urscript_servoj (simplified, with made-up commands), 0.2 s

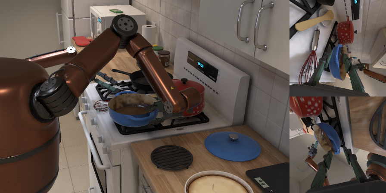R joints 116 28 138 119 84 103 106, 485 -383 1063, 36 72 -59, -44 -43 -79, 46. L joints 66 36 -48 67 125 -56 3, 728 -35 1050, 7 -93 -35, -35 -35 87, 46. Torso joints 437. Camera -757 -950 1758, 82 40 -41, 44 -90 1
right: servoj([2.0310, 0.4963, 2.4022, 2.0851, 1.4649, 1.7931, 1.8416])
right: rq_move(171)
left: servoj([1.1543, 0.6229, -0.8307, 1.1759, 2.1896, -0.9696, 0.0544])
left: rq_move(170)
set_torso([0.437])

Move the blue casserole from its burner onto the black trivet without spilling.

right: servoj([2.0192, 0.4662, 2.4493, 2.0961, 1.5129, 1.7689, 1.8434])
left: servoj([1.1712, 0.5694, -0.8490, 1.1341, 2.1761, -0.9472, 0.0491])
